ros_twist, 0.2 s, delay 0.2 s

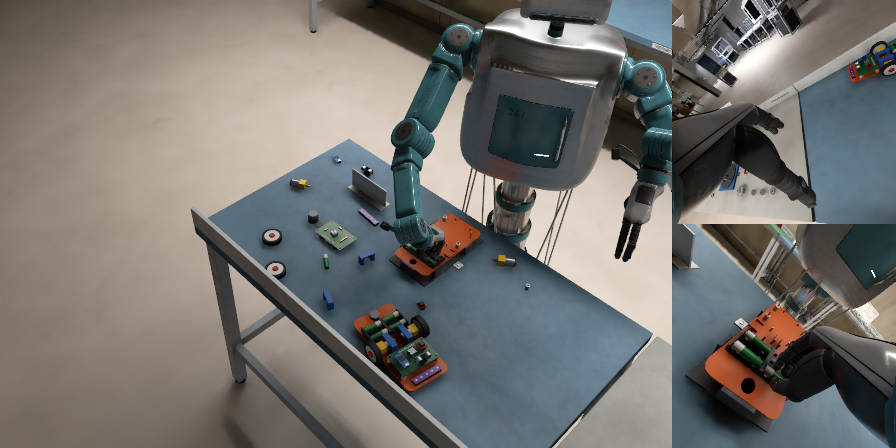R 441 -166 57, -3 0 -100, -91 42 3, 11, tips 16 36 123, 24 62 125, 7 62 124. L 467 279 327, 0 0 -100, -100 0 0, 96, tips 15 12 123, 21 -106 124, 4 -106 125. Base. Camera 1696 93 1389, -66 -28 -69, -39 92 0

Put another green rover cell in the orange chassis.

right_twist: {linear: {x: 0.000, y: 0.000, z: 0.000}, angular: {x: 0.00, y: 0.00, z: 0.00}}
right_gripper: {position: 0.016}
right_thumb: {thumb_x: -0.002, thumb_y: -0.012, thumb_z: 0.005}
right_index: {index_x: 0.001, index_y: 0.005, index_z: 0.003}
right_middle: {middle_x: 0.000, middle_y: 0.000, middle_z: 0.000}
left_twist: {linear: {x: 0.000, y: 0.000, z: 0.000}, angular: {x: 0.00, y: 0.00, z: 0.00}}
left_gripper: {position: 0.096}
left_thumb: {thumb_x: 0.000, thumb_y: 0.000, thumb_z: 0.000}
left_index: {index_x: 0.000, index_y: 0.000, index_z: 0.000}
left_middle: {middle_x: 0.000, middle_y: 0.000, middle_z: 0.000}
cmd_vel: {linear: {x: 0.000, y: 0.000}, angular: {z: 0.00}}
